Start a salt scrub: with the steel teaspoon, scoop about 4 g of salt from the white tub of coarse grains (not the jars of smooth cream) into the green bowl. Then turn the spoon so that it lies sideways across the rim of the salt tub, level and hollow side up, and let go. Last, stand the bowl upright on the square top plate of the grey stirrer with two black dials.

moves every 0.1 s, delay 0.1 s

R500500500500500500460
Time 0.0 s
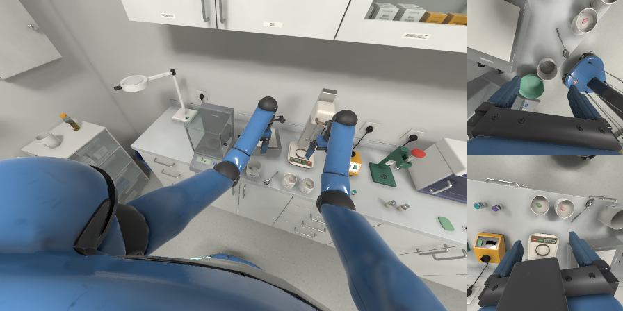C551 R606648369500600503400500500094e581615295 L537646387502600502514502401094e496614323

R498500501501496499460 L494503495502499499500
R494501502503491497460 L485507489505498497500
R489503504505484495460 L475513482509498495500
R486505506507477494460 L467517476512497493500
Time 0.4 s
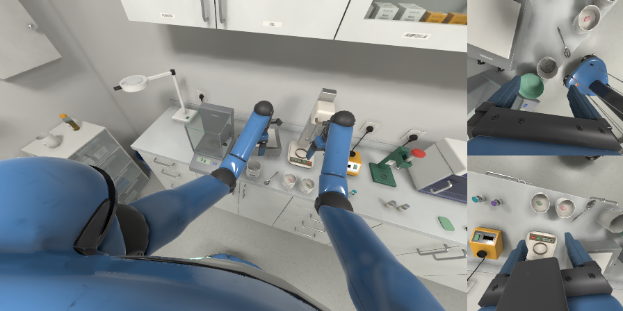C551 R603649370504600508401505487063e578618294 L531649383506599510516509402094e489625315

R483505507508472492467 L461518473512496493500
R481506507509470492500 L459518474511495494500
R480507507507469493500 L459518477510494495500
R480507508504468493500 L456518481509492496500
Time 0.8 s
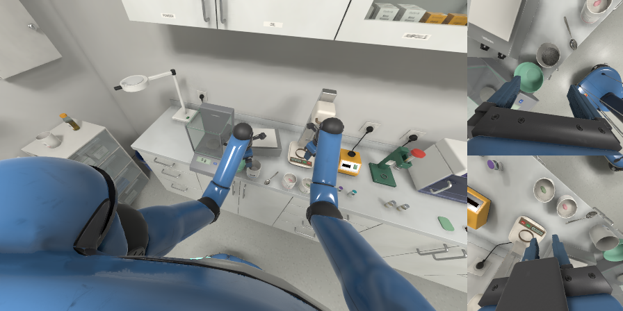C551 R596652374508597522418519446030e574625289 L514657372514595528525524406094e474643295

R480507508500467494500 L454516485507490497500
R479508507496467496500 L452515488505489498500
R479508505494468497500 L449514491503488499500
R478508505493468496500 L448514493501487500500
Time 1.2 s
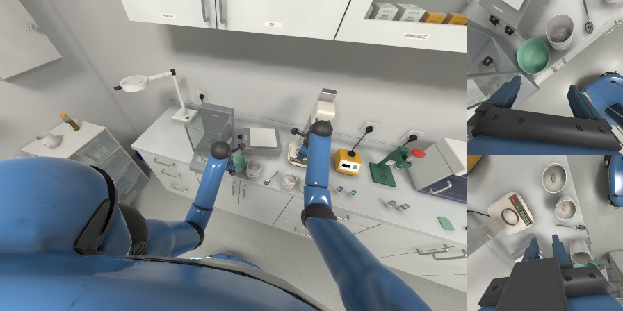C551 R587655376504598522455521413030e570625290 L493664366512592538541531414094e462650278

R478507505492467497500 L448513494501487500500
R479507504492467498500 L448513493501487500500
R480507504493468499500 L448513493502487501500
R479508504494468501500 L448513493502487501500
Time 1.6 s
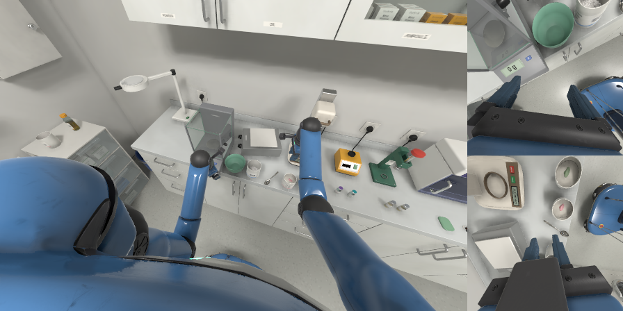C551 R577659378500599511504511401030e567620295 L470670363505591542557532424094e457651267

R479507504494467502500 L449513493501486500500
R479506504493467501500 L449512494501487500500
R482507503493470502500 L457510495501489501500
R487508502494473504500 L468508496501491501500
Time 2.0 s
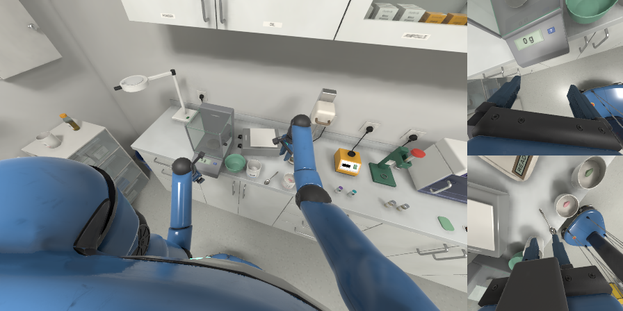C551 R568662380494600499550502413030e565612302 L448675361497590544570533437094e456651261

R493507500495479504500 L481505497
R498506499496486504500 L493502499500498500500
R500504498497492503500
hold
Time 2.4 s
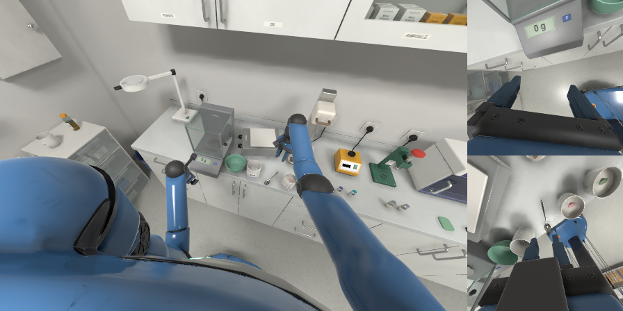C551 R566665380490599491569500428030e565605306 L443676360495590544573533441094e456651260

R500499500
hold
hold
hold
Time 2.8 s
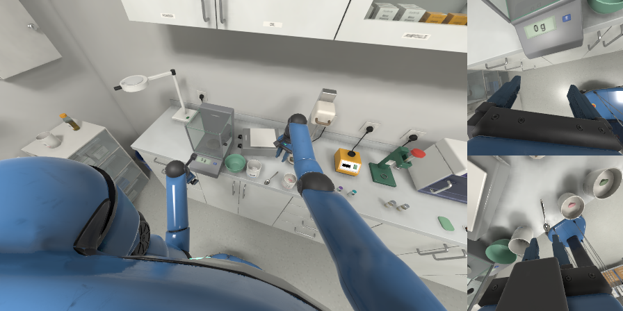C551 R566665380490599491569500428030e565605306 L444676360495590544573533441094e456651260

hold
R501504500e500503501 L500503500e500504499
R500510500e500509501 L500509500e500510499
R500515500e500516500 L500515499e500516499
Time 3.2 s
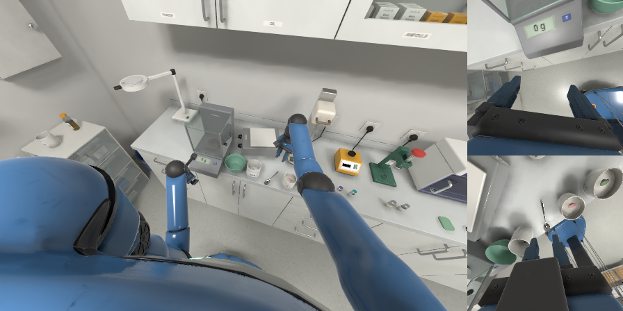C551 R566665380490599491569500428030e565605306 L443676360495590544573533441094e456651260

R500520500e500519500 L500520500e500519499
R500525500e500519501 L500525500e500520498
R500524500e500519501 L500525500e500520498
R500521500e500519500 L500521500e500520499
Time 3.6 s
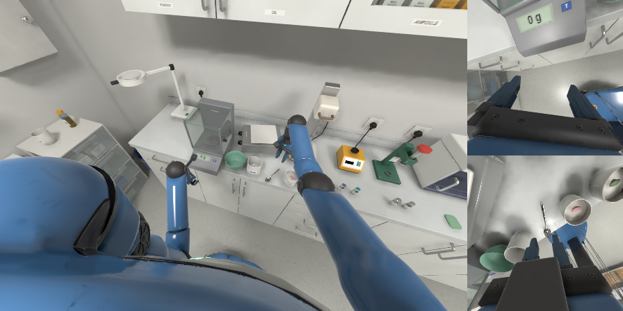C551 R566667380490599490569500428030e565604306 L444678360495590544573533440094e456651259

R500518500e500520500 L500518499e500520500
R500518499e500520500 L500518499e500520500
R500519499e500520500 L500519500e500520500
R500519500e500519500 L500518500e500520500
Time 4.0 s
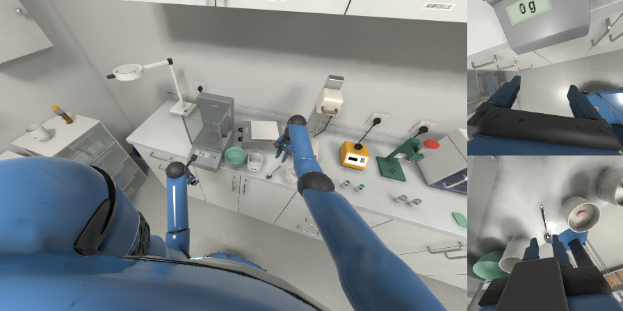C551 R566667380490599491569500428030e565604306 L443678360495590544573533441094e456651259

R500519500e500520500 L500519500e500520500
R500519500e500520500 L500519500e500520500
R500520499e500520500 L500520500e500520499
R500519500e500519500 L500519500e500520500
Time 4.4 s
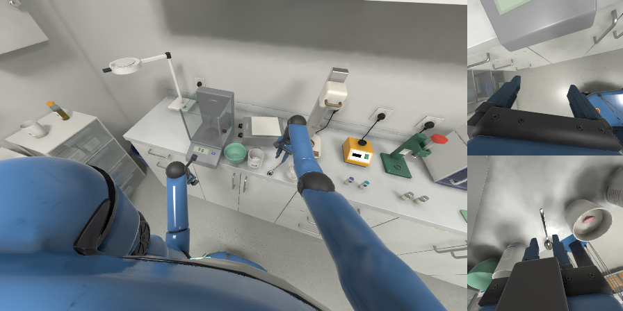C551 R566667380490599491569500428030e565605306 L443678360495590544573533441094e456651259

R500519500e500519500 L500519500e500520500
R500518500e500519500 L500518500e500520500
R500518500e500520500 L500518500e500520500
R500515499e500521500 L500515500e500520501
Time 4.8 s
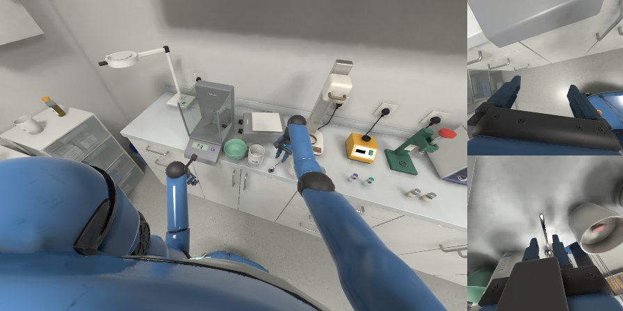C551 R566667380490599491569500428030e565604306 L444678360495590544573533441094e456651259

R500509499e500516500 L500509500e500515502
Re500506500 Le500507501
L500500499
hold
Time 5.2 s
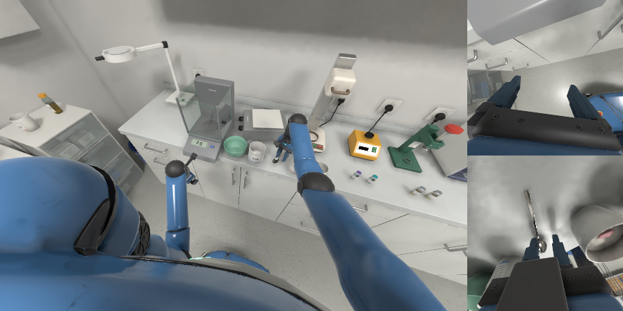C551 R566665380490599491569500428030e565605306 L444676360495590544573533441094e456651260

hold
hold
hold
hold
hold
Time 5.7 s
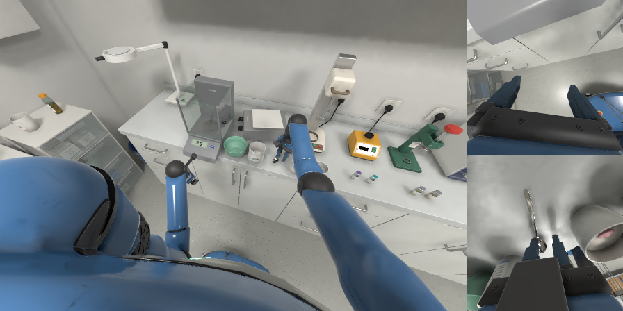C551 R566665380490599491569500428030e565605306 L444676360495590544573533441094e456651260

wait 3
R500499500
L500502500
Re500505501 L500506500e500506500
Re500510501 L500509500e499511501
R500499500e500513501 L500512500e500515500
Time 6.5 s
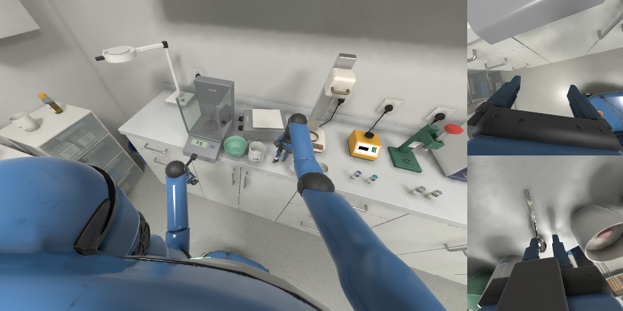C551 R566663380490599491569500428030e565605306 L444677360495590544573533440094e456652260

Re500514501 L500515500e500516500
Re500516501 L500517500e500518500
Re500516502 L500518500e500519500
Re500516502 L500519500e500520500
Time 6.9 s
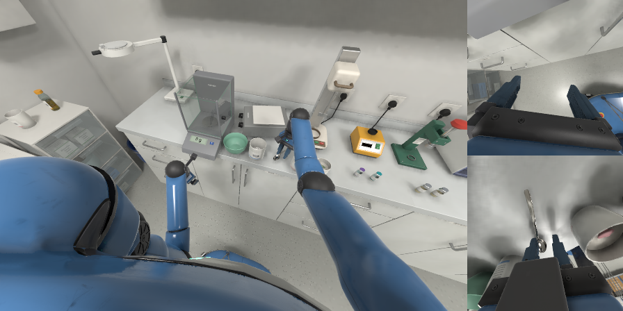C551 R566656380490599491569500428030e565605306 L444676360495590544573533441094e456652260

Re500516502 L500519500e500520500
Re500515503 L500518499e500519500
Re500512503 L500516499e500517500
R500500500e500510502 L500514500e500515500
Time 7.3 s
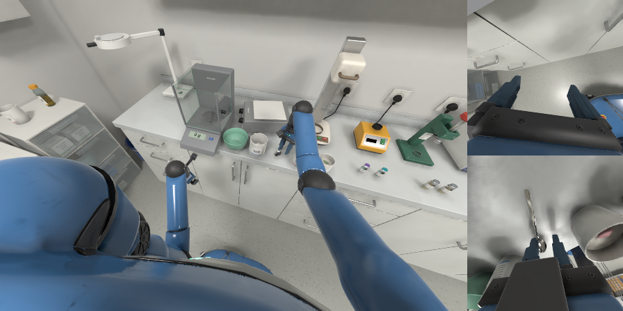C551 R566647380490599491569500428030e565603307 L444676360495590544573533440094e456652260

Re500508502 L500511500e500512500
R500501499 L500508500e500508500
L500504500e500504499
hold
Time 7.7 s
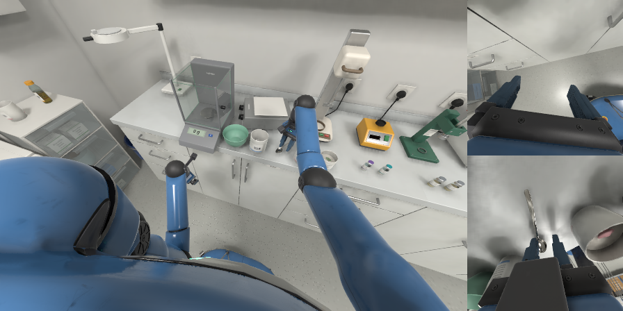C551 R566643380490599491569500428030e565602307 L444676360495590544573533440094e456651260

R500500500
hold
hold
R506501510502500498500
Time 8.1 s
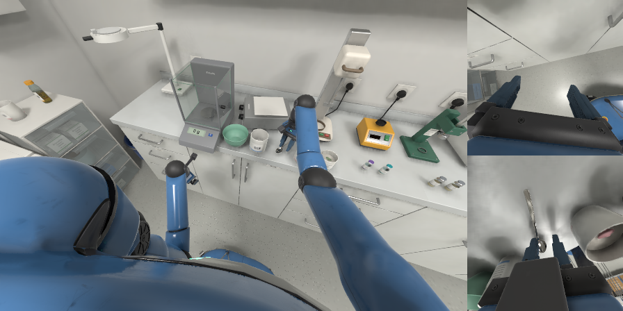C551 R566643380490599491569500428030e565601308 L444676360495590544573533441094e456651260

R511501521504500495500
R513500524505501495500
R511501521504501496500
R507500513503500497500
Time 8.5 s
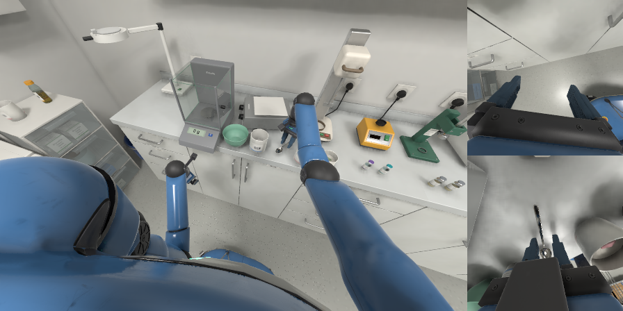C551 R571644388495600496569500427030e566591312 L444676360495590544573533441094e456651260

hold
hold
hold
hold
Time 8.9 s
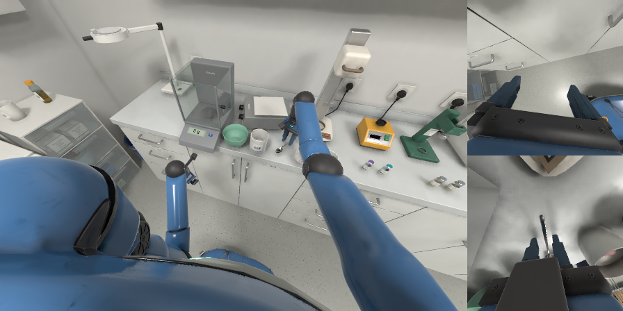C551 R572644390497600498569500427030e566590312 L444676360495590544573533440094e456651260

R501502500
R501504500
R501505500500501500500
R501505500
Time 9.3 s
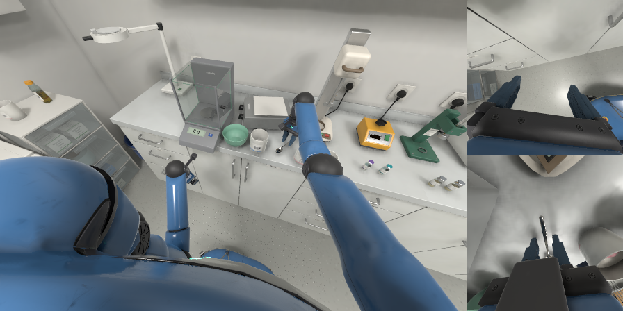C551 R572645390497600497568500427030e566590312 L444676360495590544573533441094e456651260

R501505501
R500505501
R500505500
R500505500
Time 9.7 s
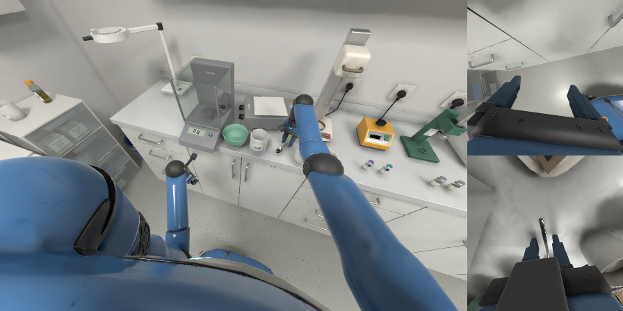C551 R572647391497600498568500427030e566590312 L444676360495590544573533441094e456651260

R500505500
R500505500
R500500500
hold
